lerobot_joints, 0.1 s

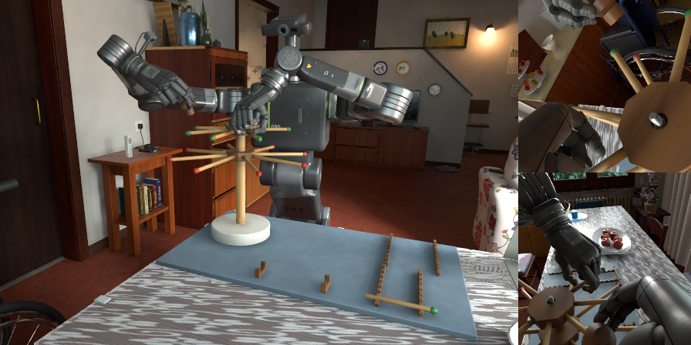R joints 99 44 -68 64 136 -94 -13, 489 -202 409, -51 40 -76, 53 84 8, 30, tips 16 25 125, 24 70 125, 6 69 125, -10 43 56, -22 42 51. L joints 98 24 -71 98 80 -77 24, 482 -19 326, 3 3 -100, -63 78 0, 8, tips 18 -31 106, 18 -64 108, 7 -43 73, -10 -41 63, -22 -40 57. Torso joints 270. Base. Camera 1423 279 476, -93 -27 -24, -28 96 1
{"right_j1.pos": 98.7, "right_j2.pos": 44.3, "right_j3.pos": -68.2, "right_j4.pos": 63.6, "right_j5.pos": 136.0, "right_j6.pos": -94.3, "right_j7.pos": -12.7, "right_grip.pos": 31, "right_thumb_x.pos": 15.7, "right_thumb_y.pos": 24.7, "right_thumb_z.pos": 124.6, "right_index_x.pos": 23.6, "right_index_y.pos": 69.5, "right_index_z.pos": 125.4, "right_middle_x.pos": 6.4, "right_middle_y.pos": 69.4, "right_middle_z.pos": 125.4, "right_ring_x.pos": -9.7, "right_ring_y.pos": 43.5, "right_ring_z.pos": 55.5, "right_little_x.pos": -21.9, "right_little_y.pos": 41.5, "right_little_z.pos": 50.9, "left_j1.pos": 97.7, "left_j2.pos": 24.0, "left_j3.pos": -71.1, "left_j4.pos": 98.3, "left_j5.pos": 80.3, "left_j6.pos": -76.8, "left_j7.pos": 23.6, "left_grip.pos": 8, "left_thumb_x.pos": 17.8, "left_thumb_y.pos": -30.9, "left_thumb_z.pos": 106.0, "left_index_x.pos": 17.6, "left_index_y.pos": -63.6, "left_index_z.pos": 108.0, "left_middle_x.pos": 6.6, "left_middle_y.pos": -43.4, "left_middle_z.pos": 73.1, "left_ring_x.pos": -10.2, "left_ring_y.pos": -41.3, "left_ring_z.pos": 62.7, "left_little_x.pos": -22.1, "left_little_y.pos": -40.0, "left_little_z.pos": 57.2, "t1.pos": 270.3, "forward.pos": 0.0, "left.pos": 0.0, "turn_left.pos": 0.0}

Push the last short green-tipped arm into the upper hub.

{"right_j1.pos": 98.7, "right_j2.pos": 44.3, "right_j3.pos": -68.2, "right_j4.pos": 63.6, "right_j5.pos": 136.0, "right_j6.pos": -94.3, "right_j7.pos": -12.6, "right_grip.pos": 16, "right_thumb_x.pos": 16.8, "right_thumb_y.pos": 36.0, "right_thumb_z.pos": 122.4, "right_index_x.pos": 22.6, "right_index_y.pos": 64.4, "right_index_z.pos": 123.8, "right_middle_x.pos": 6.2, "right_middle_y.pos": 63.6, "right_middle_z.pos": 123.8, "right_ring_x.pos": -9.8, "right_ring_y.pos": 42.8, "right_ring_z.pos": 55.8, "right_little_x.pos": -21.5, "right_little_y.pos": 41.5, "right_little_z.pos": 50.9, "left_j1.pos": 99.5, "left_j2.pos": 24.4, "left_j3.pos": -69.1, "left_j4.pos": 95.9, "left_j5.pos": 82.9, "left_j6.pos": -78.3, "left_j7.pos": 21.3, "left_grip.pos": 8, "left_thumb_x.pos": 17.7, "left_thumb_y.pos": -30.7, "left_thumb_z.pos": 106.0, "left_index_x.pos": 17.8, "left_index_y.pos": -63.5, "left_index_z.pos": 107.3, "left_middle_x.pos": 6.6, "left_middle_y.pos": -43.4, "left_middle_z.pos": 73.5, "left_ring_x.pos": -10.2, "left_ring_y.pos": -41.5, "left_ring_z.pos": 64.0, "left_little_x.pos": -21.1, "left_little_y.pos": -40.0, "left_little_z.pos": 58.9, "t1.pos": 270.4, "forward.pos": 0.1, "left.pos": -0.1, "turn_left.pos": 0.0}
